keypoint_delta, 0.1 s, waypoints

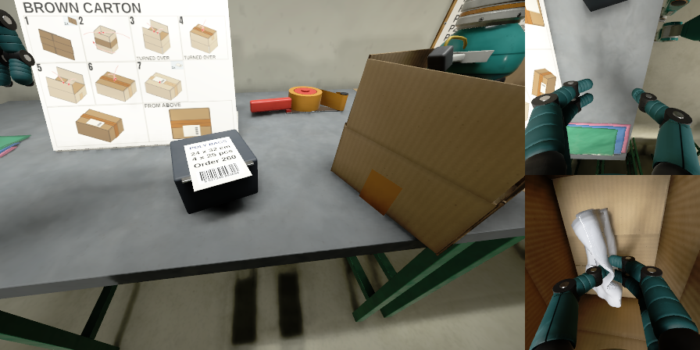R 289 153 275, 7 99 -14, -45 16 88, 0, tips 0 -11 144, 12 3 146, -12 3 146. L -284 45 198, -1 100 0, 13 0 -99, 55, tips 0 37 145, 12 -35 146, -12 -36 146. Base. Head -7 40. Camera 236, 0 65 76, 100 0 0

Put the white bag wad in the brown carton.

R501527498489505522489501523t500523487i500481489m500481489 L500500501501501495500501504t500500500i500500500m500500500 B500500500 E505496
